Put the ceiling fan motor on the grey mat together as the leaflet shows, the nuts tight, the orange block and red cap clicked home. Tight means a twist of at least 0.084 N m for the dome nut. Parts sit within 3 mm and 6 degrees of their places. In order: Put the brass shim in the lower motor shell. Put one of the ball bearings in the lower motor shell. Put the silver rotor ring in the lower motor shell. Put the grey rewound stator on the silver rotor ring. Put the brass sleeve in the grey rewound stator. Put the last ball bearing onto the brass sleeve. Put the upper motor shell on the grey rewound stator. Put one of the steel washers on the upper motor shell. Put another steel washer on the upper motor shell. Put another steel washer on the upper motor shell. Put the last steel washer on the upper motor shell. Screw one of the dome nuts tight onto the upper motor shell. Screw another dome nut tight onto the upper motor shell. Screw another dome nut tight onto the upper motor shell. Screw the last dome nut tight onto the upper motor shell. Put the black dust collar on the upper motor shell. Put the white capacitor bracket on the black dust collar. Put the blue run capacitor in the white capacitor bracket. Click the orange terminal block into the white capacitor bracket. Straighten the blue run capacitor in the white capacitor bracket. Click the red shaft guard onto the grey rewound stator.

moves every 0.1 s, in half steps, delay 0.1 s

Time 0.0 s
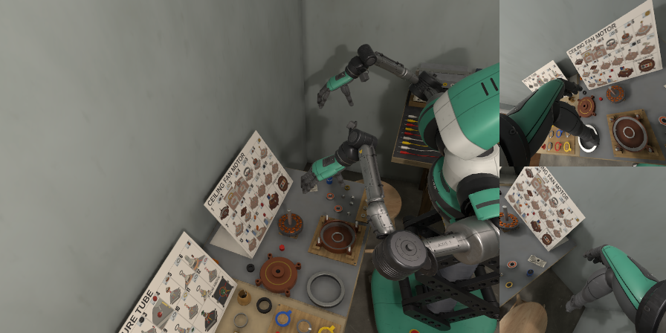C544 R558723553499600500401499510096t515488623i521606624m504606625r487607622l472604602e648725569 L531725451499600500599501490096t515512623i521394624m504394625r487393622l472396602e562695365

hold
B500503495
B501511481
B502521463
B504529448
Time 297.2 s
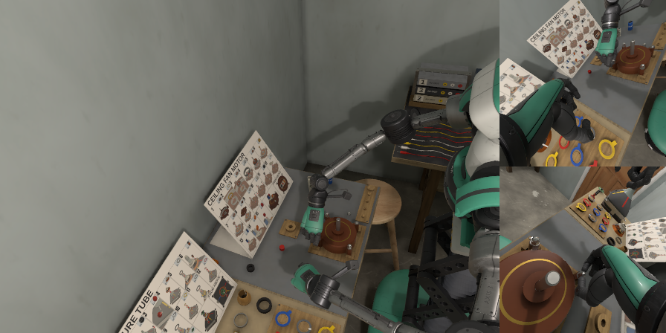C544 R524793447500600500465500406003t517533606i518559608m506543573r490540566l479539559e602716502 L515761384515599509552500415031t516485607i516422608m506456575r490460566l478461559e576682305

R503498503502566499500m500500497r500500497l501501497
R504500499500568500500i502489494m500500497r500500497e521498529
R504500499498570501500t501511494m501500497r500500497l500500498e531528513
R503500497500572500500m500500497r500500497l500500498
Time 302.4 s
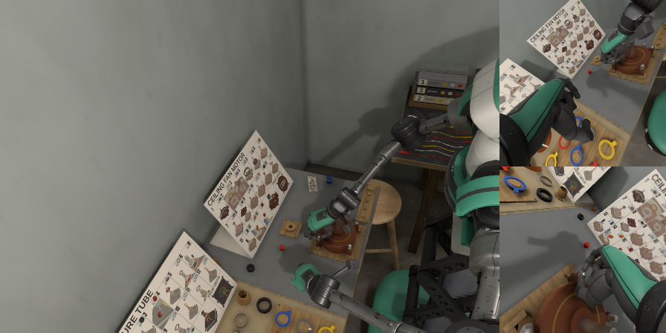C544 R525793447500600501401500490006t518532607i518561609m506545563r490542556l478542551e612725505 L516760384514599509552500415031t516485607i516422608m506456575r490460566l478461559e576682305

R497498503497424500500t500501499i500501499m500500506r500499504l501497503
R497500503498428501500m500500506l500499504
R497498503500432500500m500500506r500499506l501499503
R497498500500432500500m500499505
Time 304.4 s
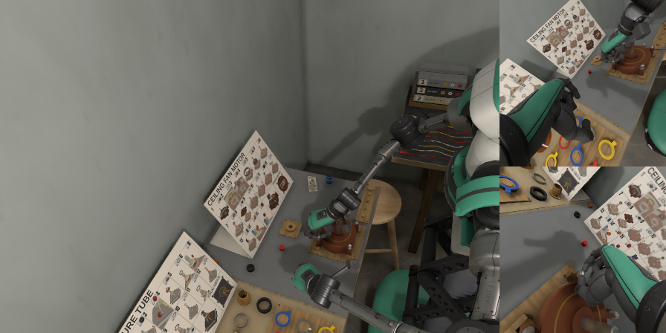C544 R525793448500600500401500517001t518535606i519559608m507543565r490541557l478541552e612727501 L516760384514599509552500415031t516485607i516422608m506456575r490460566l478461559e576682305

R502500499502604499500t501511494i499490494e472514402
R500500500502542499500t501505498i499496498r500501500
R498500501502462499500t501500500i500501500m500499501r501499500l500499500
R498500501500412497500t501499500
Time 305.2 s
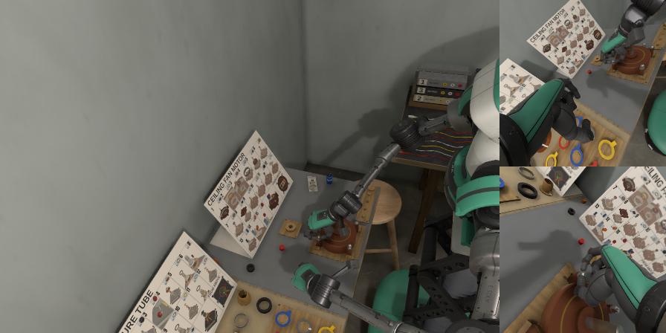C544 R525793448500600501400500496005t519532606i522560607m507543564r491541556l478541551e611724506 L516760384514599509552500415031t516485607i516422608m506456575r490460566l478461559e576682305

R498496501497418500500t499500500i499501500m500500502r500500502l501500501
R498498501497428500500i498501500m500500506r500499503l501498503
R497498503498430501500m500500506r499500507l501499505
R496498501498432501500i498500500m500500506
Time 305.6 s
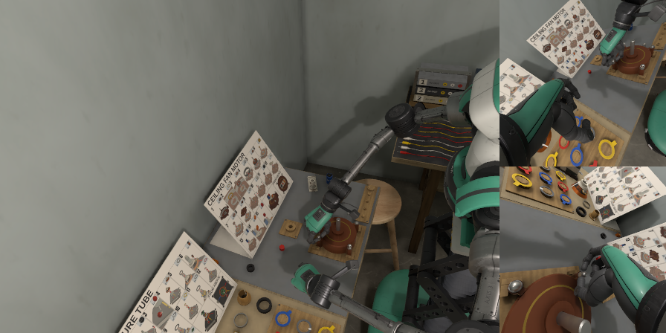C544 R525793447501600501416501445005t518532606i521561607m507543567r491540558l479540552e608716510 L515761384515599509552500415031t516485607i516422608m506456575r490460566l478461559e576683305

R496496501500434500500i498500500m500501504r500500503l500500502
R499498498500436500500t500504500i499497500m500501503r500500503l500499504
R500500497498442501500t500505500i500496501r500500503
R500500497497460500500i500495500
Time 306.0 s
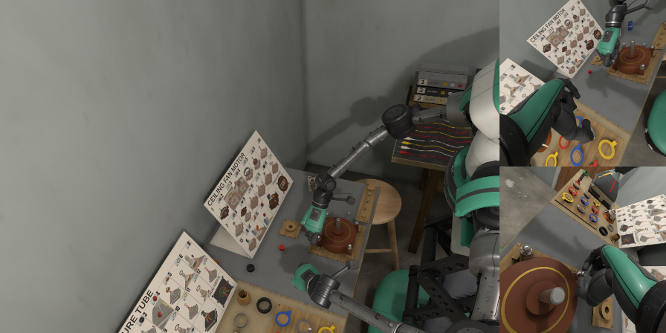C544 R524792447500600501452501412004t518533606i518561608m507544573r490540564l479539557e604715505 L515760384514599509552500415031t516485607i516422608m506456575r490460566l478461559e576683305

R500498500499498498500t500502498i500498498
R501500502500532500500t501507496i501494496m500500497r500500497l500501498
R500500503501556502500t501511493i502490493l501500497
R501500502502566499500t501511494m500500497r500500497l501501497
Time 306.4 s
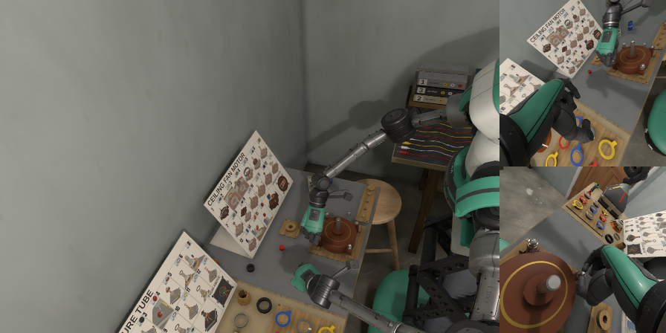C544 R524792447500600500457500410002t518535606i518559607m507544573r490540565l479539559e603716503 L515761384515599509552500415031t516485607i516422608m506456575r490460566l478461559e576683305

R503500500500568500500t501512494i502489494m500500497r500500497l501501497e521500527
R504498499500570500500m500500497r500500497e533528512
R504498499500574500500m500500497r500500497l500500498
R503500497500580500500m500500497r500500497l500500498
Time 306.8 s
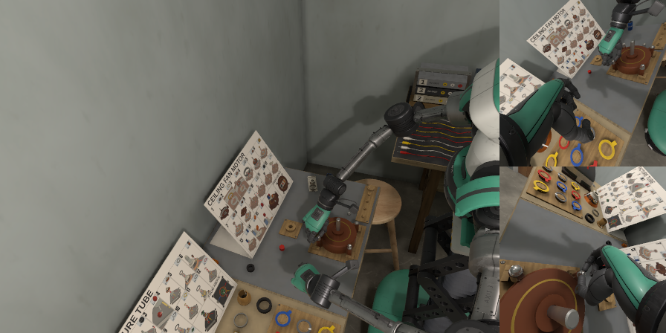C544 R525793448500600501419501441001t518535606i518559608m507544569r490540561l479540555e608717509 L515760384515599509552500415031t516485607i516422608m506456575r490460566l478461559e576682305

R503500497500594500500
R502500499502608499500i503488493m500500497r500501497l500501498e510554446
R502500499502614499500e489538429
R502500499503614500500
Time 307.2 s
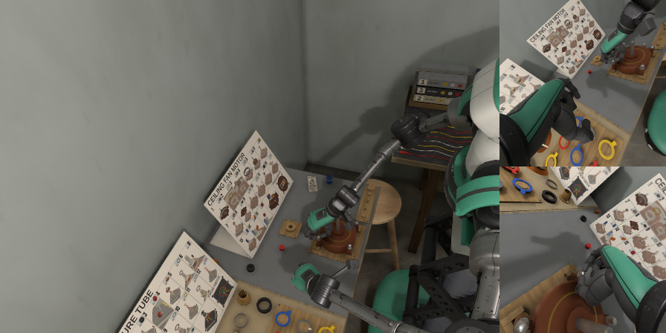C544 R525793448500600500400500505001t518535606i519559608m507544565r490540558l479540553e613727503 L516760384514599509552500415031t516485607i516422608m506456575r490460566l478461559e576682306

R500500497503610500500m500501498r499501499l500501499e472516402
R502500499503584497500t501508495i499492495m500501499r500501499
R500500500502508499500t501502499i499499499m500500501r501500500l500500501
R498500501502438499500t501499500i500502500r500499501l500499501
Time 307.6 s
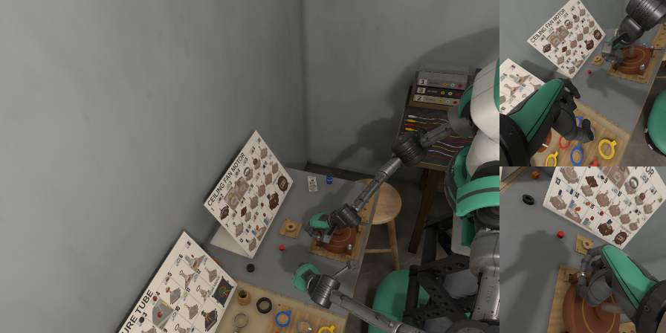C544 R525792448499600500430500572002t517535606i522558608m507545563r490542556l478542551e609731487 L515760384514599509552500415031t516485607i516422608m506456575r490460566l478461559e576682306

R500500503500402497500e519480587
R500500503499392498500t500498500i500503501
R498500501497388500500
R497500500497390500500i500501500e495448561
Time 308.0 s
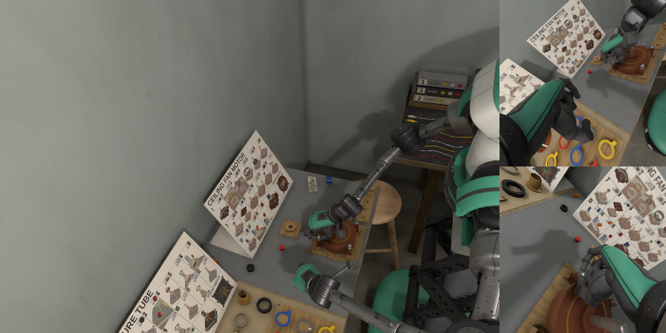C544 R525792448500600501402500519004t518533607i522560608m507544565r490541557l478541552e612728500 L516760384515599509552500415031t516485607i516422608m506456575r490460566l478461559e576682305

R497498500498406501500i500501500
R497498503498422501500i498501500m500499504r500500503l500500502
R498500501499428498500m500499507l501498503
R497498503499430498500i498500500m500499507l501499505
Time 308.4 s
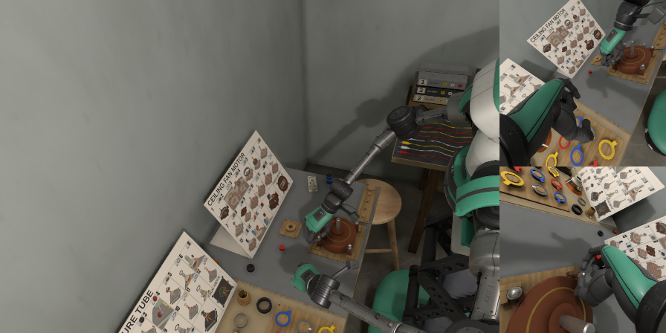C544 R525793447500600501413501451006t518532607i521561608m507544566r490541558l478541553e609718509 L515760384514599509552500415031t516485607i516422608m506456575r490460566l478461559e576682305

R496498501498432501500i498500500m499500505r500500505
R499500498498432501500t500502500i498498500m499501503r500500506l500500504
R500500497498438501500t500505500i499495500
R500498497499446498500i500495500m500500501r500500502
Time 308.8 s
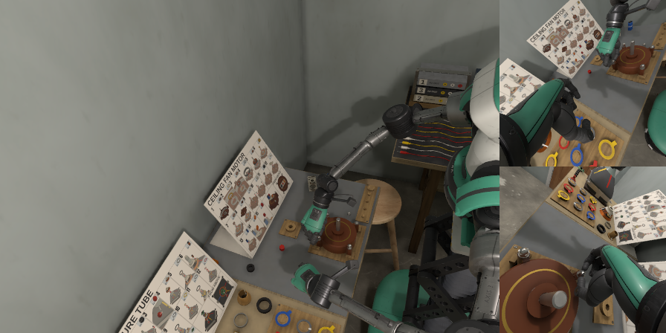C544 R524793447500600501448501415005t518532607i518561608m506543573r490540564l479539558e604715505 L515761384515599509552500415031t516485607i516422608m506456575r490460566l478461559e576682306

R500498500500466500500t500500499i500499499
R500500500500486500500t500504497i501495496m500500499r500500498l501500499
Rt501509494i502491494m500500497r500500497l501500497
Rt501511494i502489494m500500497r500500497
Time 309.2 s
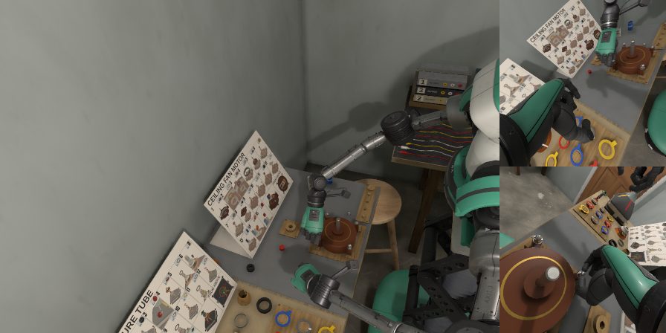C544 R524792447500600500472500404002t518534606i518559608m506543574r490540566l479539559e602716499 L515761384515599509552500415031t516485607i516422608m506456575r490460566l478461559e576682306

Rm500500497r500500497l501500497
R502498499500516500500t501511495i502488494m500500497r500500497
R501500502500536500500t501511494m500500497r500500497l500500498
R501500502500552500500m500500497r500500497l500500498
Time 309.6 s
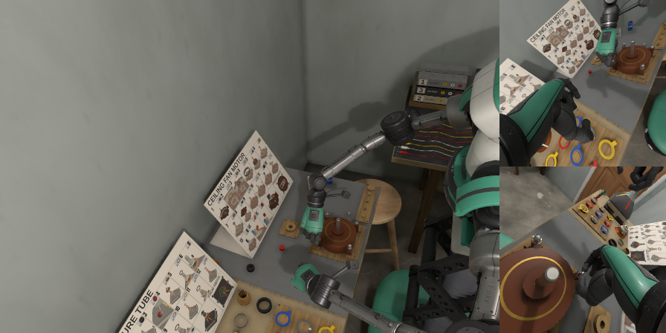C544 R524792447500600500468500405001t518535606i518559608m506543570r490540561l479539556e602716500 L515761384515599509552500415031t516485607i516422608m506456575r490460566l478461559e576682306

R503500503500564500500
R503500500500570500500m500500497r500501497l500501498e523502532
R503500500500570500500
R504500499500570500500m500500497l500501498
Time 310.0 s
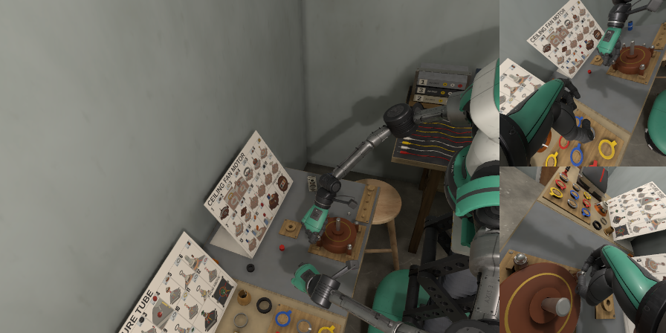C544 R524792448500600501430500428001t518535606i518559608m506544566r490540558l479540553e607716508 L515761384515599509552500415031t516485607i516422608m506456575r490460566l478461559e576682306

R503500497500570500500
R503500497502582499500m500501498r499501499l500501499
R502500499502600499500
R502500499502612499500
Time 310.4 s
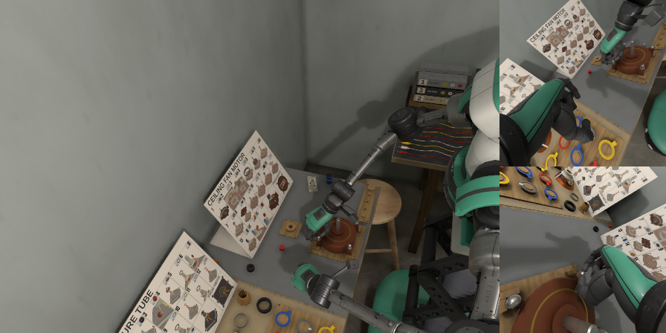C544 R525792448500600500403500475001t518535606i518559608m506544563r490541557l478541551e612722507 L515760384515599509552500415031t516485607i516422608m506456575r490460566l478461559e576682306

R502500499503614500500m500501500r500502499e489540419
R503500500503612500500
R503500500502608499500t503511495i502489494
R502500499502550499500t502505498i501496498r500499500
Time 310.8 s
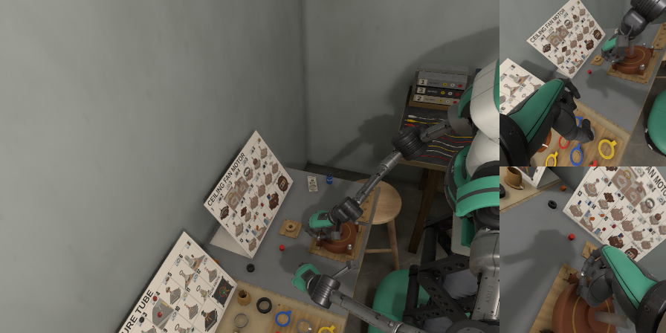C544 R526792448499600499421500561002t515534606i518558608m506545563r490543556l478541551e610732487 L516760384514599509552500415031t516485607i516422608m506456575r490460566l478461559e576682305

R497500497503470497500t501500500i500502501m500499500e502492524
R496502498502414499500t501499500
R497502500499394498500t501498499i499503500
R500502503499388498500t501498500e514464584
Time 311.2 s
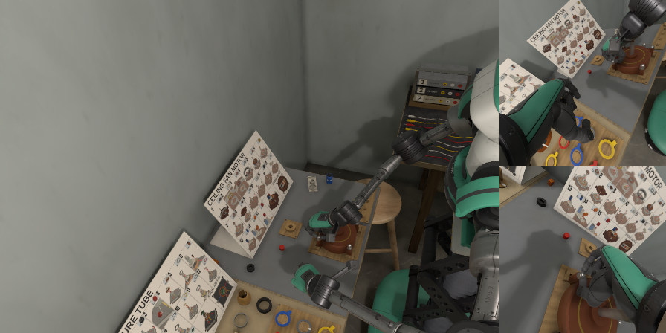C544 R525792448499600500412499548003t515534606i518559608m506545563r490542556l478541551e611731493 L515760384514599509552500415031t516485607i516422608m506456575r490460566l478461559e576682305

R500502500500386500500
R498500501498398501500i500501500m500500502r500499502l500499501
R498498501498414501500t501500500m500499506r500497503l500499503
R497498503497424500500r500499506
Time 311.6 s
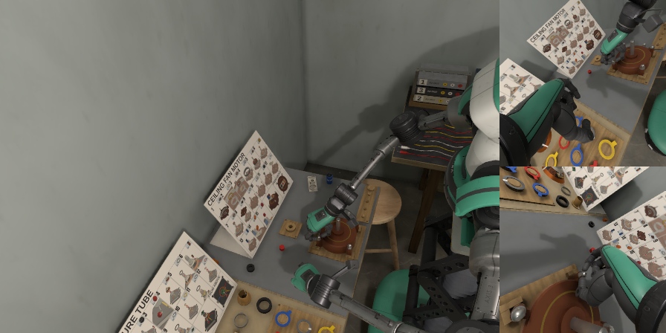C544 R525793447500600501404500471006t515532606i518561608m506544563r490542556l478541551e612723507 L515760384514599509552500415031t516485607i516422608m506456575r490460566l478461559e576682305

R497498503499428498500t501500500m500500506l501498503
R494498502500430500500t501500500m500500505r500500503l501499504
R496498501498432501500m500500502r500500502l501499504
R499498498498436501500m500500502r500500502l500501503
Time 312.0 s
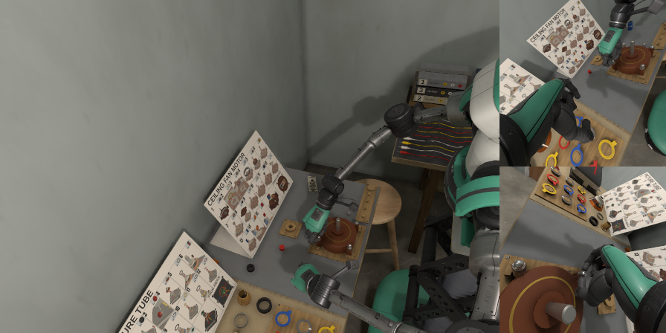C544 R525793447501600501433501425006t517532606i518562608m506543571r490540562l479539556e606716508 L515761384514599509552500415031t516485607i516422608m506456575r490460566l478461559e576682305

R500500497498442501500m500500502r500500502l500500502
R500500497500454500500r500500502
R502500499500476500500m500500502r500500502
R500498500
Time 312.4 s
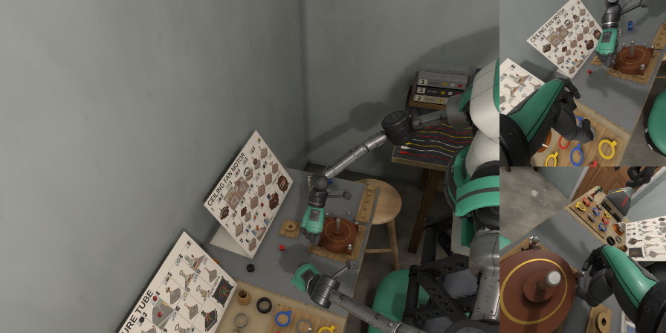C544 R524793447500600500469500405006t517532606i518562608m506543573r490540565l479539559e602717500 L515761384514599509552500415031t516485607i516422608m506456575r490460566l478461559e576682305

hold
R500498503500500500500
R500500500
R500500500
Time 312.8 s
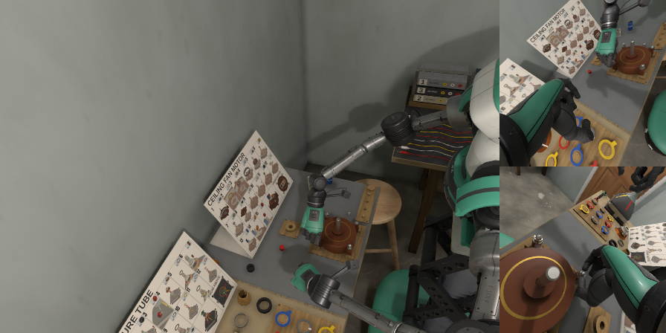C544 R524792447500600500472500404006t517532606i518562608m506543574r490540566l479539559e602717499 L515760384514599509552500415031t516485607i516422608m506456575r490460566l478461559e576682305

Rt501504500i501495500
R500500500500502500500t501505500
R500500500500504500500i500495500
R501500502500506500500t500501499i500497498
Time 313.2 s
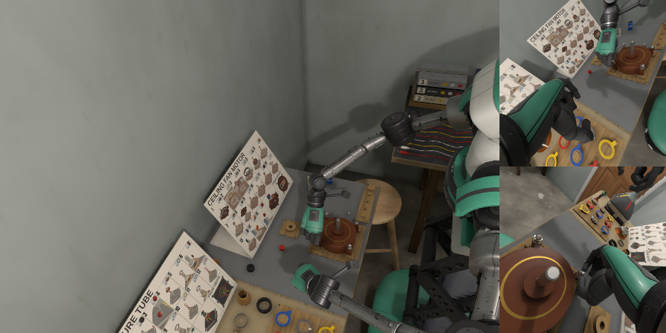C544 R524792447500600500472500404002t518534606i519559609m506543574r490540566l479539559e602717499 L515761384515599509552500415031t516485607i516422608m506456575r490460566l478461559e576682305

R501500502500508500500t501510494i502489493m500500498r500500498l500500499
R501500502500512500500t502518488i504482487m500500497r500500497l501500497
R501500502500518500500t503522485i505479484m500500497r500500497
R501500502500526500500m500500497r500500497l501501497e508492522
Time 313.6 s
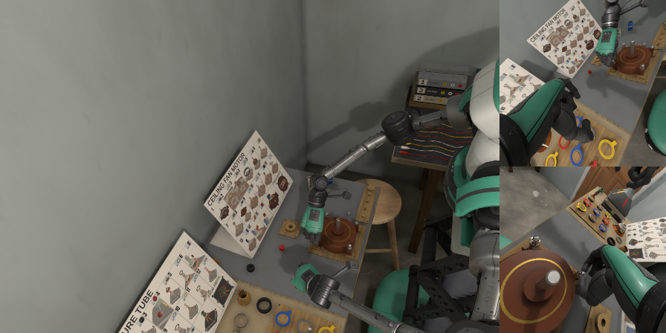C544 R524792447500600500466500406001t517535606i518558608m506543572r490540564l479539558e603717501 L515761384515599509552500415031t516485607i516422608m506456575r490460566l478461559e576682305

R501500502500530500500t504523485i505477484m500500497r500500497
R500500500500532500500i505477483m500500497r500500497l500500498
R500500503500534500500m500500497r500500497l500500498
R500500503500534500500
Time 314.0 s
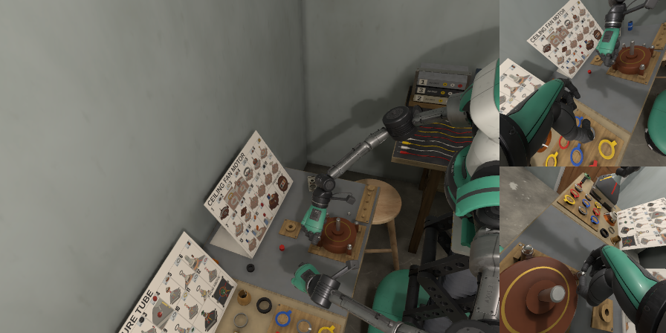C544 R525792447500600500444500417000t515535606i519558609m506543568r490540560l479540554e605715506 L516760384514599509552500415031t516485607i516422608m506456575r490460566l478461559e576682306

R500500503500532500500m500500497r500501497l500501498
R501500502500532500500
R501500502500530500500
R500500500500522500500m500501498r499501499l500501499
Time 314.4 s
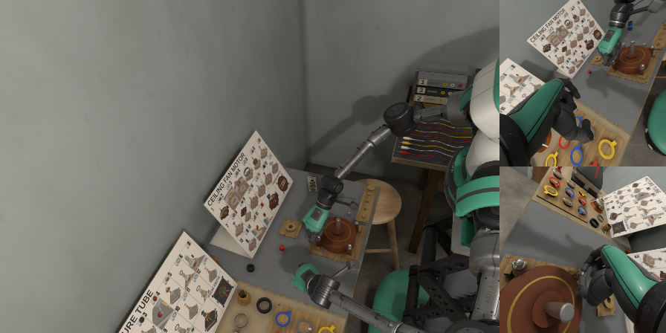C544 R524792447500600500428500430000t515535606i519558609m506543565r490541557l479540552e606715509 L515761384515599509552500415031t516485607i516422608m506456575r490460566l478461559e576682305

R500500500500516500500e500496503
R500500500500496500500e500500500
Rt506523484m500501499r500502499
hold
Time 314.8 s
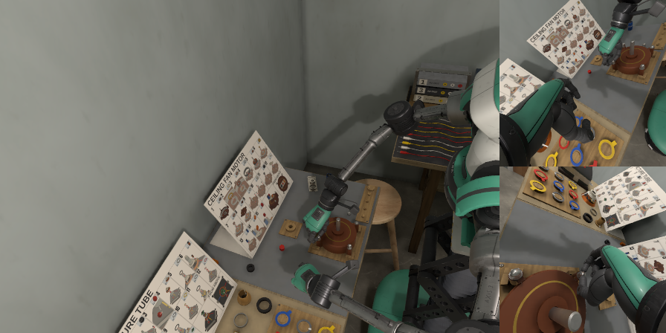C544 R524792447499600500423500436001t515535607i519558609m506544563r490542557l478541551e607714509 L515760384514599509552500415031t516485607i516422608m506456575r490460566l478461559e576682306

hold
hold
R500500500500506500500
R500500500500512500500
R501500502500516500500
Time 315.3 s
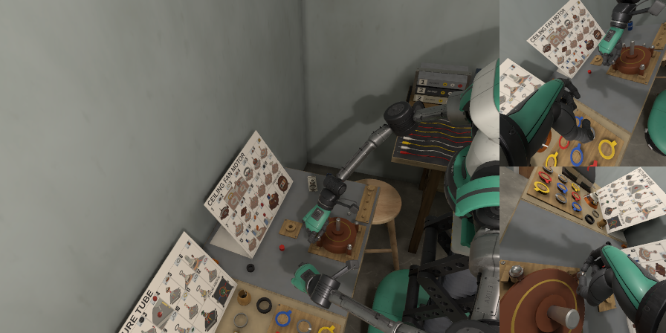C544 R524792447499600500423500436001t515535607i519558609m506545563r490543556l478541551e607715509 L515760384514599509552500415031t516485607i516422608m506456575r490460566l478461559e576682305

R500500500500496500500
hold
hold
R500500500500502500500
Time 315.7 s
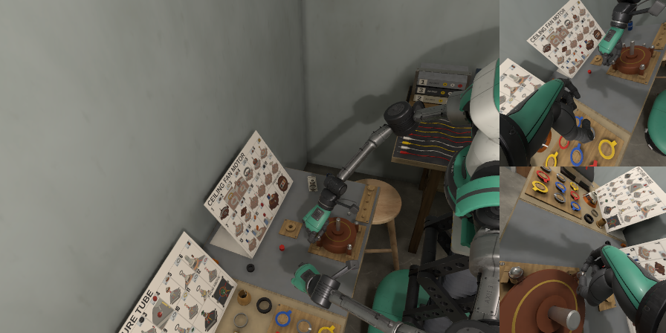C544 R524792447499600500423500436001t515536607i519558609m506545563r490543556l478541551e607715509 L515760384514599509552500415031t516485607i516422608m506456575r490460566l478461559e576682305

hold
Rt505517490i503483489
R500498500t502505497i501494497
Rt500499500i500501500
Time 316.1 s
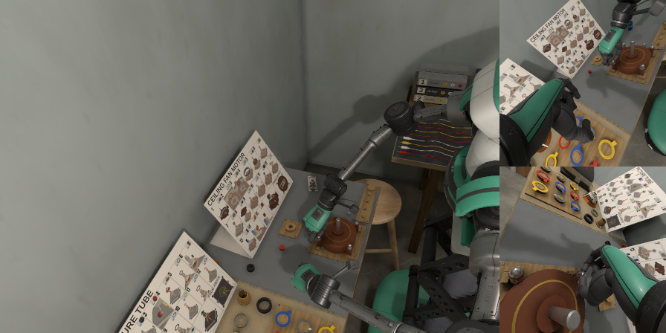C544 R524792447499600500423500437001t515536607i519558609m506545563r490543556l478541551e607715510 L515760384514599509552500415031t516485607i516422608m506456575r490460566l478461559e576682305

Rt500498500
R501492502t500499500
R501472507t500499500i500501500
R501454520500502500500t500496500i499505500
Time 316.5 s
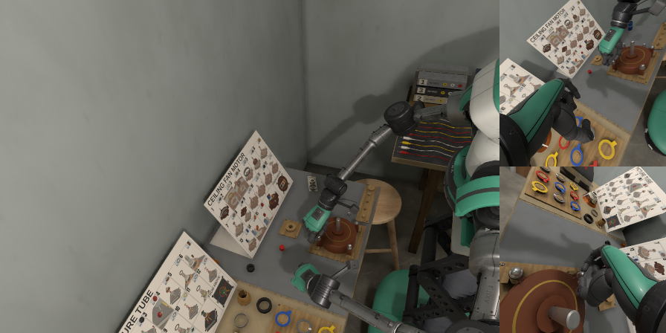C544 R525792447499600500422500437004t515534607i519560609m506545563r490543556l478541551e607714510 L515760384515599509552500415031t516485607i516422608m506456575r490460566l478461559e576682305

R506448552500506500500t501494500i499507499m500499505r500498503l500499502
R515454583500508500500m500499506l501498505
R531466596499508498500t501497500m500500506r500498506l500499504
R550480594499510498500t501499500m500500506
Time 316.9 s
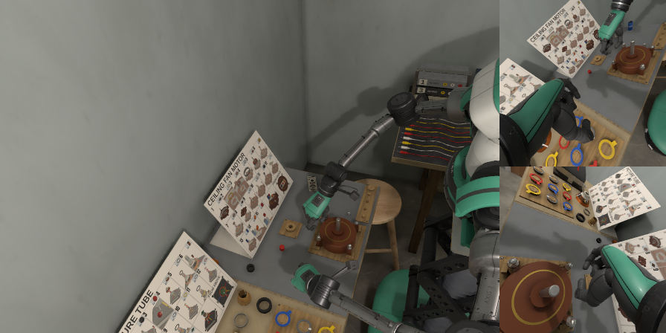C544 R526782458499600500420499440011t516529606i518566608m506544567r490541558l478540553e612710519 L515761384515599509552500415031t516485607i516422608m506456575r490460566l478461559e576682305

R565494584499510498500m500499505l500500502e573478559
R576508575502510499500m500499504r500500502e578480553
R580526561502510499500r500500502
R583548546499510498500r500500502l500500502
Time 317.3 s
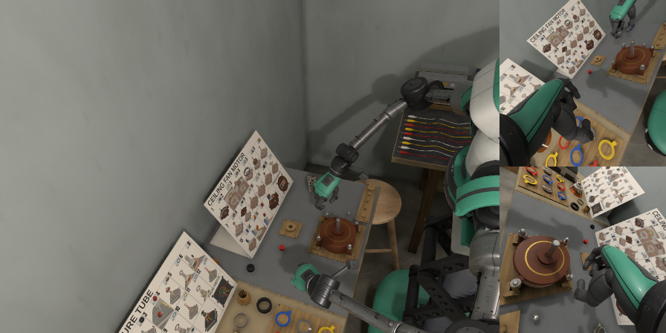C544 R541781478499600501415500447012t517528606i518567608m506543574r490541563l478540557e632705534 L515760384515599509552500415031t516485607i516422608m506456575r490460566l478461559e576682306

R579564529499508498500r500500502
R571572515499508498500r500500502
R552568507500506500500l501500501
R531556503500504500500
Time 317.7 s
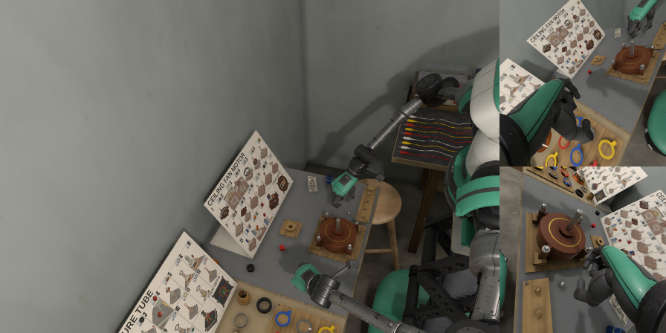C544 R555793484500600500412500452012t517528606i518567608m506543574r490540565l478540559e641708535 L516760384515599509552500415031t516485607i516422608m506456575r490460566l478461559e576682305

R514534502
R506516501l500499501
R500504500
hold
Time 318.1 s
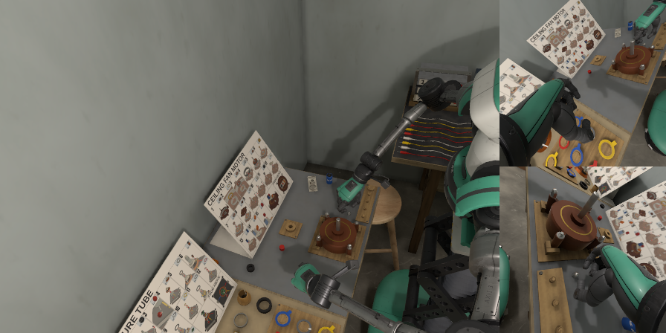C544 R560801484500600500411500453012t517528606i518567608m506543574r490540566l479539559e644711534 L515760384515599509552500415031t516485607i516422608m506456575r490460566l478461559e576682305

hold
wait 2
R499510496502500499500t500503500i500496500
R498522494t501502499i500498499l501500499
R498528494t501504498i501496498m500500497r500500497l501501498
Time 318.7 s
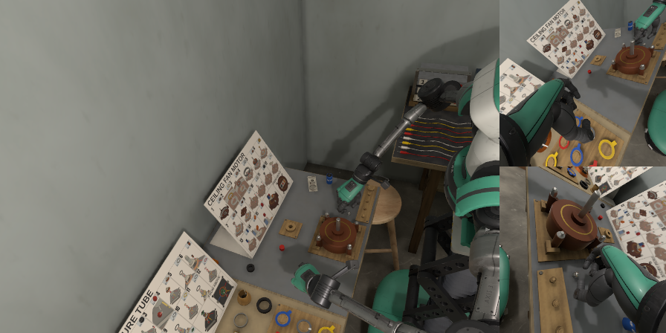C544 R559802484500600500412500453011t517528606i518566608m506543574r490540566l478539560e643712534 L515760384514599509552500415031t516485607i516422608m506456575r490460566l478461559e576682305

R500526497t500501500i500499500m500501500r500499500l500501500
R502522499i500498500r500499500l500501500
R502518499i500500501m500500502r500500501l500500501
Ri500499500
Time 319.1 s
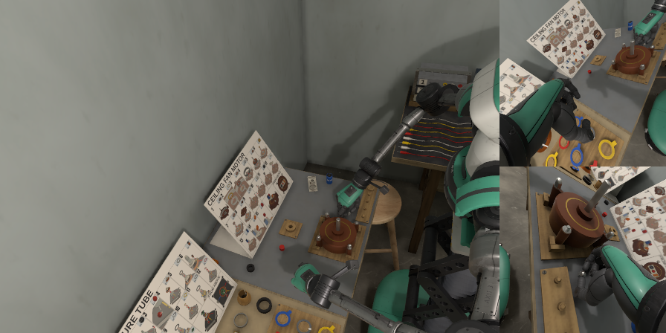C544 R559808483501600500412501453008t517531606i518563607m506544573r490540565l479540559e642715532 L515761384515599509552500415031t516485607i516422608m506456575r490460566l478461559e576682305

Rt500503499i500497499m500500498r500501498l500500498
Rt501505498i501496499m500500497r500500497
Rm500500497r500500497l501500497
Ri500497499m500500497r500500497l501501498
